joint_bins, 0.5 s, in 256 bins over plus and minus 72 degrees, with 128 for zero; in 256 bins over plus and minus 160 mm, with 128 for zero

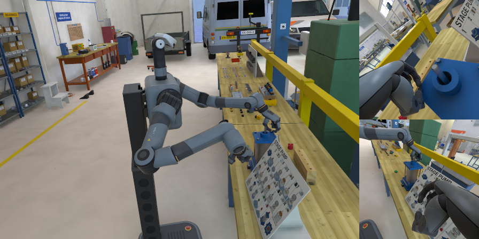R joints -36 48 41 131 100 -81 -12, 329 -382 283, -17 38 -91, 91 42 1, 11, tips 17 28 107, 26 65 108, 6 44 75, -13 40 67. L joints 51 19 -46 77 43 -59 10, 677 -40 224, 5 -3 -100, -74 67 -6, 0, tips 16 -33 107, 25 -55 109, 6 -44 71, -13 -41 64. Torso joints 803. Base. Camera -33 -1383 933, 11 92 -38, 99 -15 -7

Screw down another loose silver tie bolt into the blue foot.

127 128 129 129 128 128 128 29 128 128 128 128 128 128 128 128 128 128 128 128 148 122 134 90 188 113 35 10 125 148 138 130 110 140 128 128 130 128 128 130 128 128 128 128
